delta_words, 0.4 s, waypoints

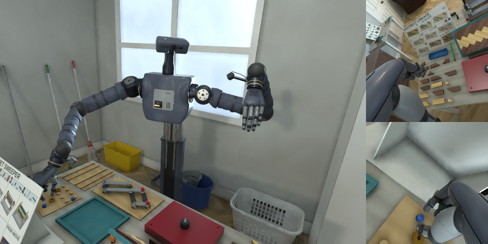R -578 655 832, 1 100 0, -52 0 -85, 12, tips 15 28 124, 15 66 126, 7 43 74, -10 41 66, -21 39 60. L 264 248 811, 0 100 0, 27 0 96, 96, tips 15 12 123, 21 -106 124, 4 -106 125, -13 -107 122, -28 -104 102. Base. Camera 718, 2 30 95, 100 -6 0

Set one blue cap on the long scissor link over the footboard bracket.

R left 20 down 16 near 7 cw 1 tipleft 1 close 1t500500500i499499500m500500500r500500500l499500500 L right 0 B500500500
